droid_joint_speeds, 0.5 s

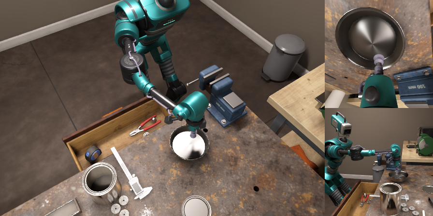R joints 123 29 -90 41 -91 88 120, 627 -229 51, 10 0 -99, -95 31 -10, 40. Torso joints 361. Camera 961 -589 896, -49 32 -81, 55 84 0

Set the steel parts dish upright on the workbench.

[0.26, 0.51, 0.07, 1.09, -0.14, -0.05, 0.57, 0.00, 0.000]
